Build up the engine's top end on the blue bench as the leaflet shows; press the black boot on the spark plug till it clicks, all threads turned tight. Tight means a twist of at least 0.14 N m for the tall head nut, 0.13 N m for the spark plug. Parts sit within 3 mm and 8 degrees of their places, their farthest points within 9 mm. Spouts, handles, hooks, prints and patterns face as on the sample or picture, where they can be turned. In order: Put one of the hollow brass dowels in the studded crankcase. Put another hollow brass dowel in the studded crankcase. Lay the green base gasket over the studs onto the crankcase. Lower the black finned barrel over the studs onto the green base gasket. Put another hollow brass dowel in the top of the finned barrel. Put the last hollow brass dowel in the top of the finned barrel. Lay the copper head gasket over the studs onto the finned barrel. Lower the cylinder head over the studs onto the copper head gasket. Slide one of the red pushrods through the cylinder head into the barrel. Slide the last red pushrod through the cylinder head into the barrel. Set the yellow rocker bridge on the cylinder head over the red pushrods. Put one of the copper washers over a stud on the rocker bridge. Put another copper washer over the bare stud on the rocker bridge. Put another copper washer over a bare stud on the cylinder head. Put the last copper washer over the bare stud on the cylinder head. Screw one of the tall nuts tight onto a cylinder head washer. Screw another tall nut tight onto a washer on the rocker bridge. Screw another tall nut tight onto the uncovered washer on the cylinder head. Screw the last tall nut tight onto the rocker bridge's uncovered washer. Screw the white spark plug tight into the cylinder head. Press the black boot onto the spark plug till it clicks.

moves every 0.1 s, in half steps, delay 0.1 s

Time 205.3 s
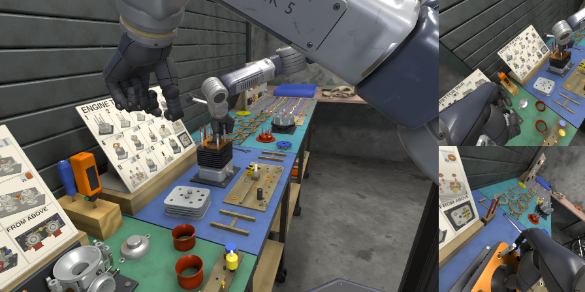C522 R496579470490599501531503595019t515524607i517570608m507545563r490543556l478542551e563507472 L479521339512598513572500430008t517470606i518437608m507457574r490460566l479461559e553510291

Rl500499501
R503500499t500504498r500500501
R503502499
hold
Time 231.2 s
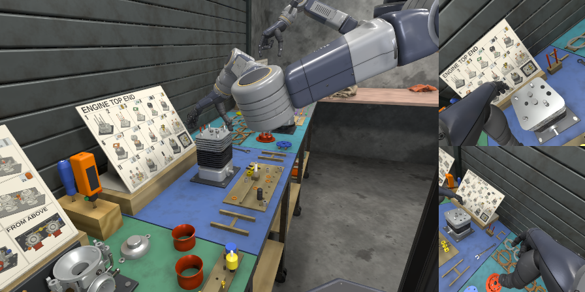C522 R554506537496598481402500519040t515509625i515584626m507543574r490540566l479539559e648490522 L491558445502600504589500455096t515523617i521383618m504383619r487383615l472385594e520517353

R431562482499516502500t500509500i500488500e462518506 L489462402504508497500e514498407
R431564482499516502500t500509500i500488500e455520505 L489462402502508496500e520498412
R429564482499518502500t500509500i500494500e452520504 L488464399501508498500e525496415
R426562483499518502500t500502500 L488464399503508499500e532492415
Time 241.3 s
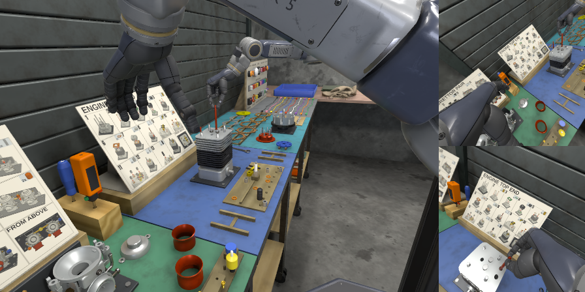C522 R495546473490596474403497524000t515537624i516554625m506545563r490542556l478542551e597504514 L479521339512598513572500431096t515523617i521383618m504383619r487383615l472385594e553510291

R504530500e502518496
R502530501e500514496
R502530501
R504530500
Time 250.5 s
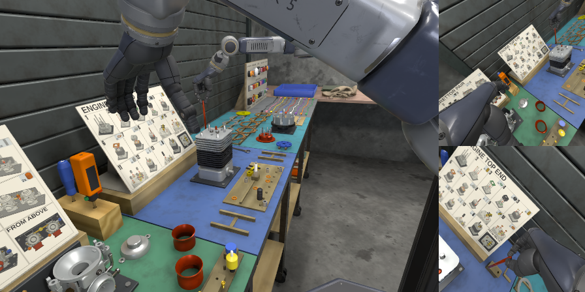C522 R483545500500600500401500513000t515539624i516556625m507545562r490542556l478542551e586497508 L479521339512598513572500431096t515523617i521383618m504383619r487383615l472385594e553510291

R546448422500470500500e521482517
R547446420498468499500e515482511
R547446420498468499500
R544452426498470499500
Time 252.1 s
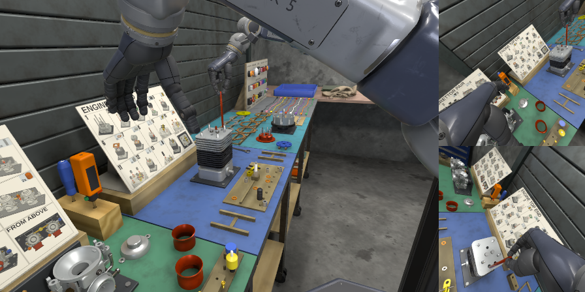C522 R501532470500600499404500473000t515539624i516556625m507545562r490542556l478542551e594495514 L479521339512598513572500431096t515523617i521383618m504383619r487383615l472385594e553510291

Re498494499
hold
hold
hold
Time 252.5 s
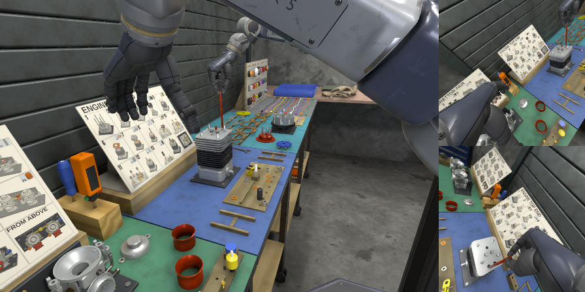C522 R500533470500600499404500473000t515539624i516556625m507545562r490542556l478542551e594494514 L479521339512598513572500431096t515523617i521383618m504383619r487383615l472385594e553510291

R504500500500498504500
R508500502498498508500
R508502502498500508500
R506504501
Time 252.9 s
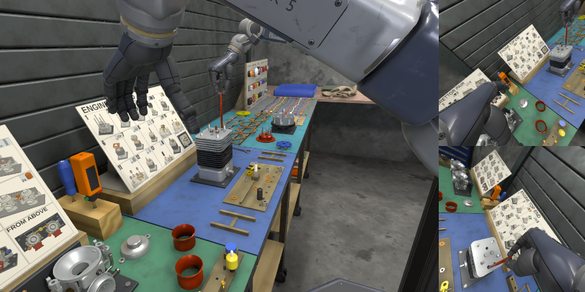C522 R501533470497600499404497472000t515539624i516556625m507545562r490542556l478542551e596495514 L479521339512598513572500431096t515523617i521383618m504383619r487383615l472385594e553510291

R504508500
R503510499t503513495r499501500
R502510501
R504508502
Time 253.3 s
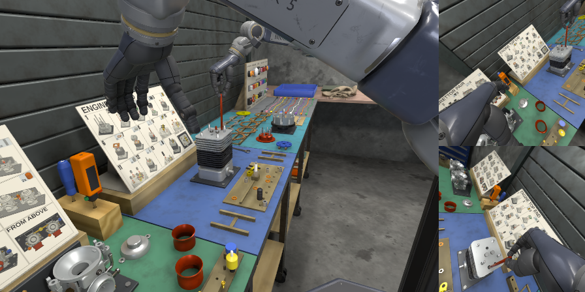C522 R501535470496600499404496472000t515539624i516556625m507545562r490542556l478542551e597497515 L479521339512598513572500431096t515523617i521383618m504383619r487383615l472385594e553510291

R504508502
R504508500
R503506499
hold
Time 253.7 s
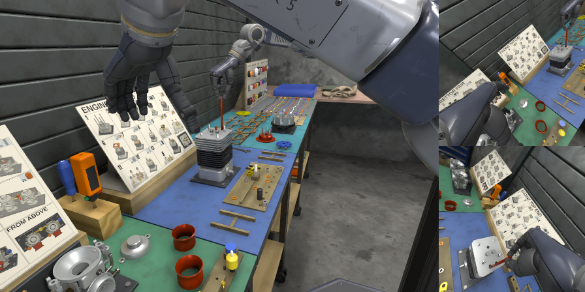C522 R501537470496600499404496472000t515539624i516556625m507545562r489543556l478542551e597498515 L479521339512598513572500431096t515523617i521383618m504383619r487383615l472385594e553510291

hold
hold
R504512502
R504524502
R504528502
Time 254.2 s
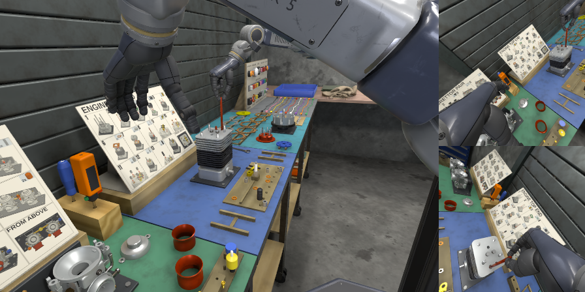C522 R501538470496600499404496472000t515539624i516556625m507545562r489543556l478542551e597499515 L479521339512598513572500431096t515523617i521383618m504383619r487383615l472385594e553510291

R504530502e501512498
R504532502e501510498
R502530501
R503530499
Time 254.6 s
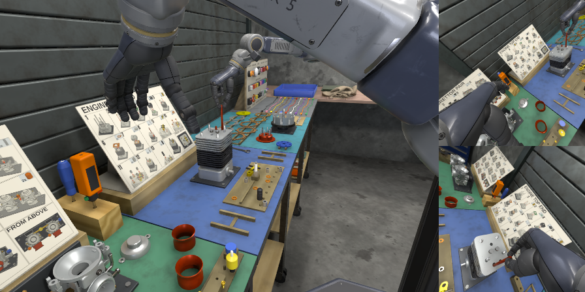C522 R501545470496600499404496472000t515539624i516556625m507545562r489543556l478542551e598502514 L479521339512598513572500431096t515523617i521383618m504383619r487383615l472385594e553510291

R504530500
R504530502
R504530502
R502530501
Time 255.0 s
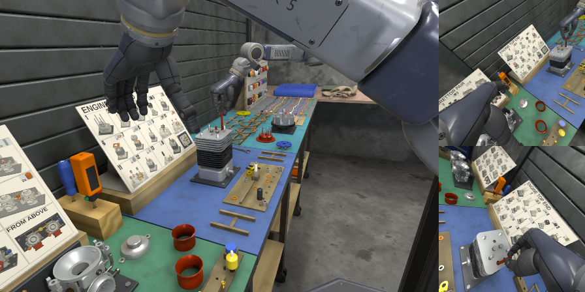C522 R501553470496600499404496472000t515539624i516556625m507545562r489543556l478542551e598506514 L479521339512598513572500431096t515523617i521383618m504383619r487383615l472385594e553510291

R502530501
R503530499
R504530500e499510497
R504526502
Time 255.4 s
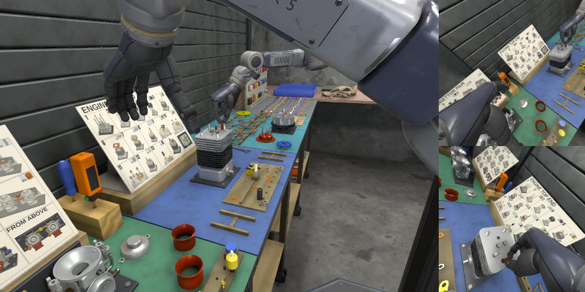C522 R501560470496600499404496472000t515539624i516556625m507545562r489543556l478542551e599510513 L479521339512598513572500431096t515523617i521383618m504383619r487383615l472385594e553510291

R504520502
R503512499
R502504501
hold
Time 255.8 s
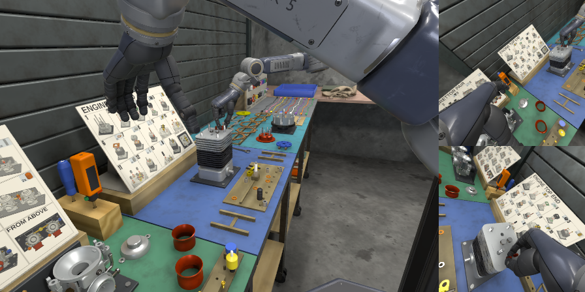C522 R501564470496600499404496472000t515539624i516556625m507545562r489543556l478542551e599512512 L479521339512598513572500431096t515523617i521383618m504383619r487383615l472385594e553510291

hold
Rt501510497i502489496
Rt500503499i500496499
Rt500499500i500501500
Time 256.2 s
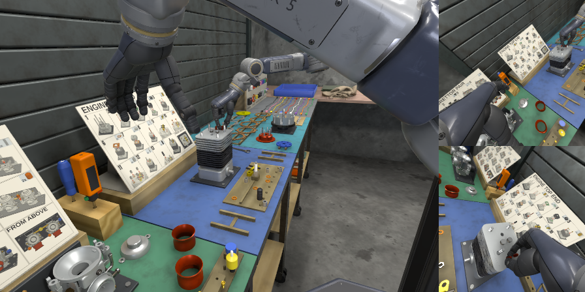C522 R501565470496600499404496472000t515539624i516556625m507545562r489543556l478542551e599512512 L479521339512598513572500431096t515523617i521383618m504383619r487383615l472385594e553510291

Rt500498500i500502500
Rt500497500i499503500
Rt500496500i499504500
Rt500494500i499505500m500499505r500499502l501498502
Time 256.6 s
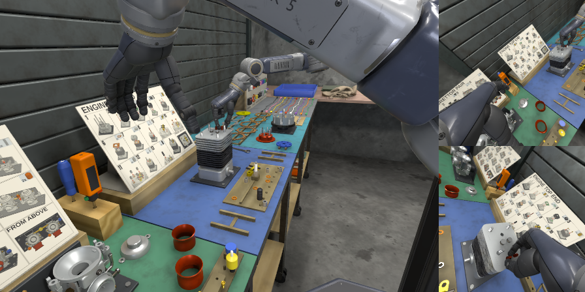C522 R501564470496600499404496472001t515536624i516559626m507545562r489543556l478542551e599512512 L479521339512598513572500431096t515523617i521383618m504383619r487383615l472385594e553510291

Rt500493500i500503500r500498506l500499503
Rt500494500m500499508r500499504l501498506
Rt500495501m499500505r500499503
Rm499501504r500500502l500500503
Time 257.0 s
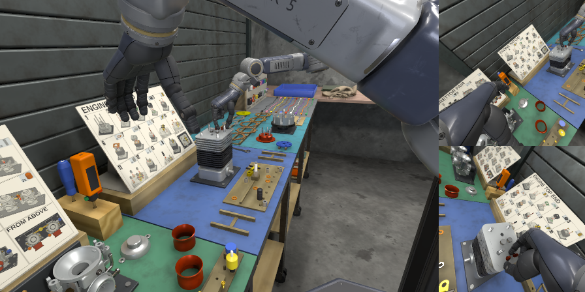C522 R501564470496600499404496472008t515530624i516563626m507543569r490541561l478540556e599512512 L479521339512598513572500431096t515523617i521383618m504383619r487383615l472385594e553510291

Rm500500502l500500502
Rt500499500m500500503r500499504l500500502
Rm500500502r500500502
Rm500500502r500500502
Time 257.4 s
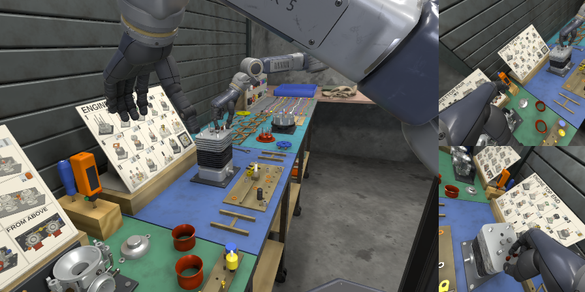C522 R501564470496600499404496472009t515529625i516563626m506544573r490540564l478539559e599512512 L479521339512598513572500431096t515523617i521383618m504383619r487383615l472385594e553510291

Rt500501500r500500502
hold
Rt500502500
R504496500t500497500i499505500
R504480500500498500500t500487500i499513500
R504464500500494500500t500479500i500521500
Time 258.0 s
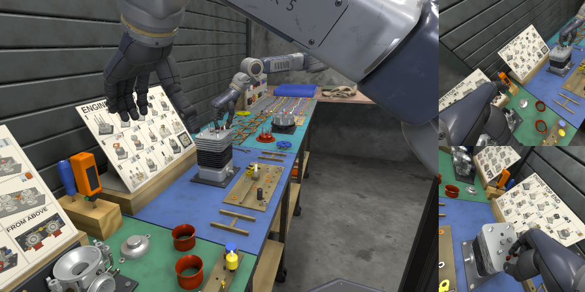C522 R501564470496600499404496472009t515530624i515564626m506544574r490540566l479539559e599512512 L479521339512598513572500431096t515523617i521383618m504383619r487383615l472385594e553510291

R512456497500490500500t500475500i500525500
R523454493500486500500t500473500i500527500
R537458491501482498500e516482512
R550468488501480498500e524482516
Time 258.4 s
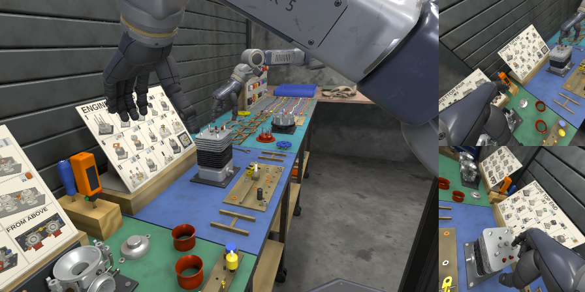C522 R503556469496600499406496465050t515503625i515591626m506544574r490540566l478539559e600508514 L479521339512598513572500431096t515523617i521383618m504383619r487383615l472385594e553510291

R563486484500482500500e537498515
R572506479500482500500e543512512
R569522480501480498500e542518509
R561534483501480498500e538522505
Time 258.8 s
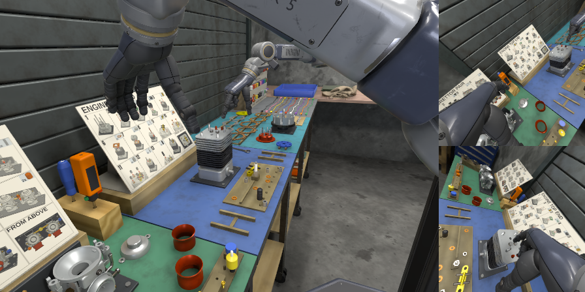C522 R516552466497600499412497452065t515492624i515601625m506544574r490540566l478539559e608507518 L479521339512598513572500431096t515523617i521383618m504383619r487383615l472385594e553510291

R549542486501480498500
R538550489499480497500
R526556492499482497500
R515558496500484500500
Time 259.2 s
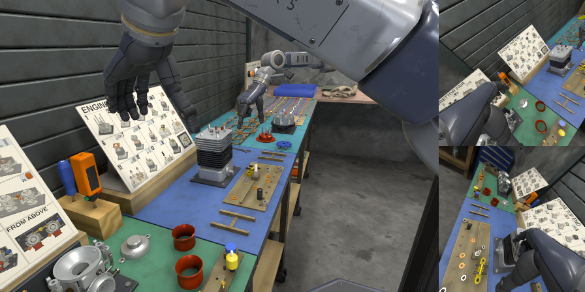C522 R527562462498600499421498439065t515492624i515601625m506544574r490540566l478539559e616513518 L479521339512598513572500431096t515523617i521383618m504383619r487383615l472385594e553510291

R509562500500484500500e501526489
R504562500501486498500
R503562499503486499500
R503562499500486500500
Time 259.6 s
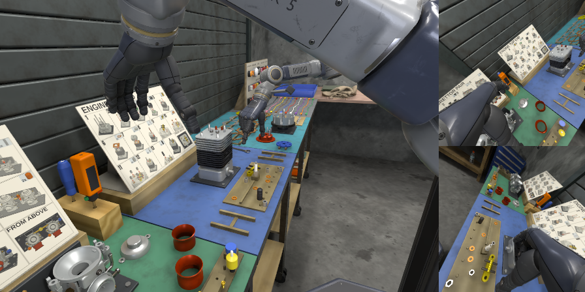C522 R529576462499600499429499430065t515492624i515601625m506544574r490540566l478539559e616520515 L479521339512598513572500431096t515523617i521383618m504383619r487383615l472385594e553510291

R502560501500486500500
R502560501502486501500e490522484
R502556501500488500500e489518486
R504548502500490500500
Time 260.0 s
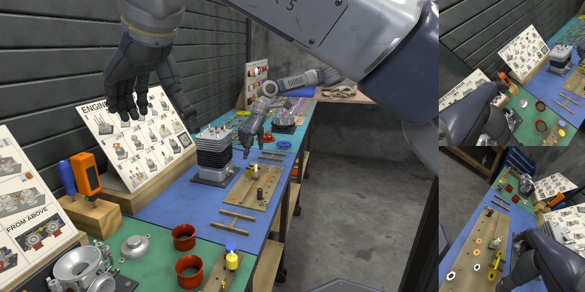C522 R529590462499600500437499422065t515492624i515601625m506544574r490540566l478539559e615526511 L479521339512598513572500431096t515523617i521383618m504383619r487383615l472385594e553510291

R504536502500494500500
R503526499500496500500
R502514501
hold
